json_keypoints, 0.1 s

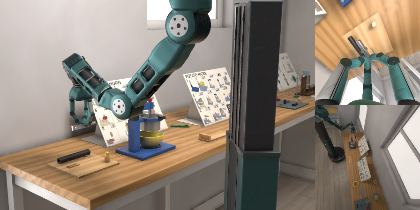R 441 -336 168, 1 0 -100, 23 97 0, 3, tips 0 -7 151, 14 8 151, -6 3 151. Base. Camera 215 1206 567, -4 -98 -21, -100 4 0
{"arm": {"points": [440.6, -336.0, 288.5, 438.7, -347.2, 168.5, 444.0, -324.9, 168.5], "thumb": [0.0, -6.6, 151.3], "index": [14.0, 8.1, 151.1], "middle": [-5.7, 3.3, 151.4]}, "base": [0.0, 0.0, 0.000]}

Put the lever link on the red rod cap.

{"arm": {"points": [414.4, -356.4, 330.2, 412.4, -365.8, 210.1, 417.0, -346.4, 210.2], "thumb": [0.0, 7.1, 143.4], "index": [-3.8, -1.8, 140.1], "middle": [11.7, -7.2, 138.9]}}
